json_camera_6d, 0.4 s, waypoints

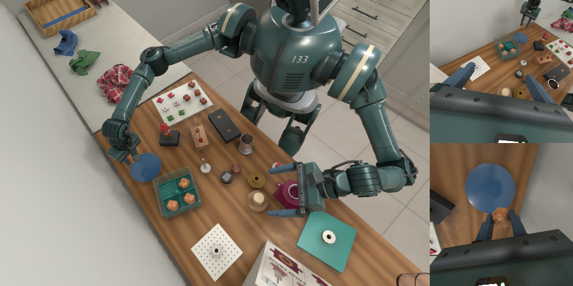R -331 59 874, -9 48 87, -53 72 -45, 34. L 158 131 599, -79 24 57, 15 -82 55, 110. Base. Camera 866, -7 -48 -88
{"right": {"position": [-0.331, 0.059, 0.874], "rotation": [0.846, 0.499, -0.187, -0.525, 0.719, -0.455], "gripper": 0.034}, "left": {"position": [0.158, 0.131, 0.599], "rotation": [-0.600, -0.514, -0.613, 0.145, -0.824, 0.548], "gripper": 0.110}, "base": [0.000, 0.000, 0.000]}

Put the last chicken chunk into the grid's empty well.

{"right": {"position": [-0.268, 0.074, 0.801], "rotation": [0.835, 0.513, -0.200, -0.544, 0.714, -0.441], "gripper": 0.031}, "left": {"position": [0.158, 0.131, 0.599], "rotation": [-0.600, -0.514, -0.613, 0.145, -0.824, 0.548], "gripper": 0.110}, "base": [0.000, 0.000, 0.000]}
